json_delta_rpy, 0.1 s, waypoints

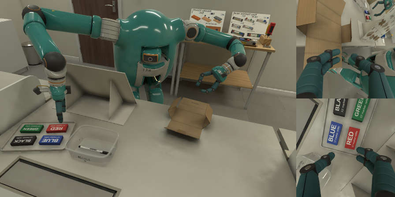R 365 -504 857, 2 -13 -99, -100 -5 -1, 54, tips 0 -36 146, 12 35 147, -12 34 146. L 349 198 877, -7 -79 -61, -56 -48 68, 26, tips 0 22 146, 12 -21 146, -12 -21 146. Base. Camera 1037 -358 1345, -78 29 -56, 32 95 4

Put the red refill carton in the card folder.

{"right": {"position": {"x": -13.0, "y": -34.8, "z": -19.9}, "rotation": {"roll": -0.2, "pitch": 0.1, "yaw": -13.1}, "grip": 0.43, "thumb": {"thumb_x": 0.0, "thumb_y": -0.2, "thumb_z": -0.8}, "index": {"index_x": 0.0, "index_y": 0.1, "index_z": 0.1}, "middle": {"middle_x": 0.0, "middle_y": 0.3, "middle_z": 0.1}}, "left": {"position": {"x": 0.7, "y": -0.6, "z": -0.2}, "rotation": {"roll": 0.4, "pitch": -0.3, "yaw": -0.6}, "grip": 0.21, "thumb": {"thumb_x": 0.0, "thumb_y": -0.1, "thumb_z": -0.1}, "index": {"index_x": 0.0, "index_y": -0.3, "index_z": 0.1}, "middle": {"middle_x": 0.0, "middle_y": -0.3, "middle_z": 0.1}}, "base": {"forward": 0.0, "left": 0.2, "turn_left": 0.0}}
